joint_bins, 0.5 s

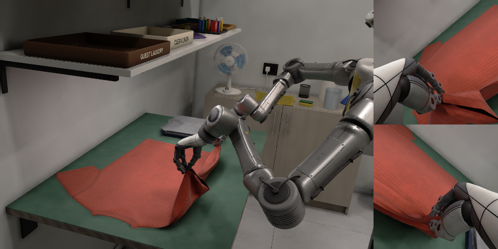R joints 64 60 -94 114 24 -54 90, 635 -202 79, 1 0 -100, 99 12 1, 0, tips 18 48 131, 25 64 135, 6 64 135, -11 59 132. L joints 29 47 -35 122 27 -86 54, 616 255 153, 1 0 -100, -100 0 -1, 0, tips 19 -50 131, 28 -60 136, 5 -58 135, -12 -54 131. Torso joints 772. Base. Camera 227 1342 720, 33 -88 -33, -93 -37 6

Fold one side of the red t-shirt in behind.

133 123 131 116 140 129 124 0 128 128 128 128 128 128 128 128 128 128 128 128 147 120 127 97 136 137 117 0 128 128 128 128 128 128 128 128 128 128 128 128 128 128 128 128
